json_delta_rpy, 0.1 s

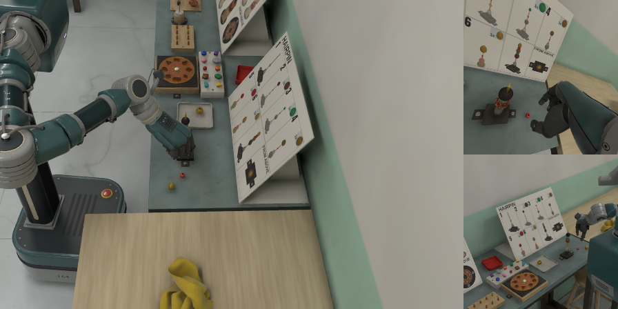R 465 -243 99, 6 8 -100, 93 -36 3, 22, tips 15 21 125, 15 73 125, 6 44 72, -10 41 65, -21 40 59. Base. Camera 560 -1099 1069, 4 66 -75, 100 4 8

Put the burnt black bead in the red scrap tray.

{"arm": {"position": {"x": -2.7, "y": 3.7, "z": 11.2}, "rotation": {"roll": 1.4, "pitch": -0.8, "yaw": -3.9}, "grip": 0.24}}
